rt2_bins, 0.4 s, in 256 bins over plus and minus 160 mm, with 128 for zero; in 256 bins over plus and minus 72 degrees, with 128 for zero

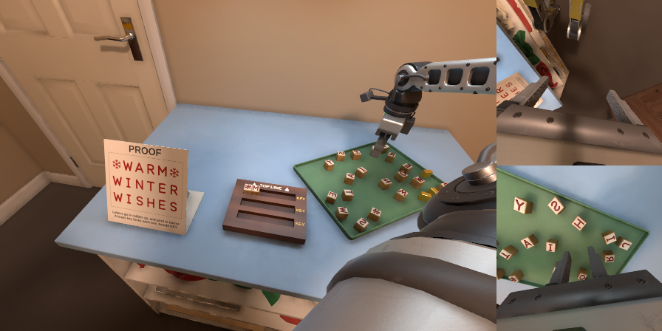R 276 -651 70, 0 1 -100, 30 -95 -1, 32. L 283 189 277, 0 0 -100, 0 100 0, 110. Base. Head -37 43. Camera 106 -50 473, 58 -44 -68, -61 -79 0

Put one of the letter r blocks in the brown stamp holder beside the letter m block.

0 111 78 123 128 128 121 181 128 128 128 128 128 128 0 128 128 128 128 128
